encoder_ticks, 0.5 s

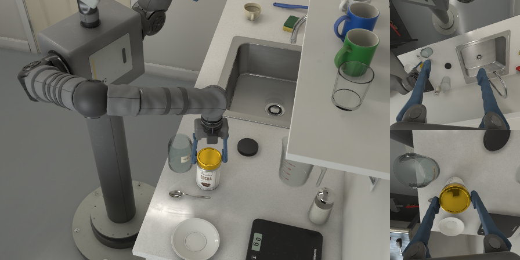R joints 117 10 -119 81 -84 87 -101, 558 -12 133, 0 0 -100, 71 71 0, 84. L joints -7 147 51 85 -94 154 156, 323 241 538, 0 0 -100, 0 100 0, 124. Camera 1121 -766 1276, -43 52 -73, 76 65 2
3385,2162,697,2974,1092,3043,901,84,1971,3717,2631,3013,980,3802,3825,124

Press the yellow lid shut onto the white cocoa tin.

3368,2161,693,2978,1084,3025,915,70,1970,3717,2631,3012,979,3802,3824,124
